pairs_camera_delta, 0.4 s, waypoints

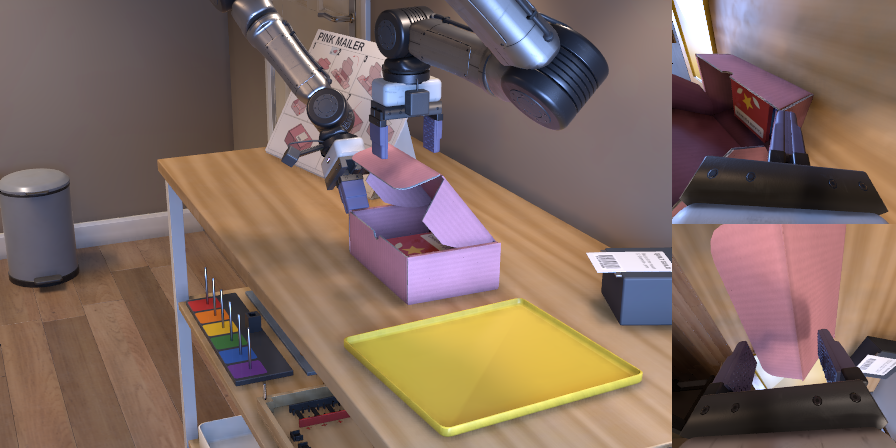R 107 -120 1586, 1 94 34, 93 -14 34, 76. L 34 -33 1748, 25 92 -31, -27 37 89, 0. Base. Camera 645, -1 -94 -34

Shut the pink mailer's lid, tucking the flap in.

R: position x=-13 y=+58 z=+33 rotation rx=+0.2 ry=+0.2 rz=-0.4 | L: position x=+0 y=+3 z=+0 rotation rx=+0.3 ry=-0.2 rz=+0.2 | base forward=+0 left=+0 turn_left=+0.0
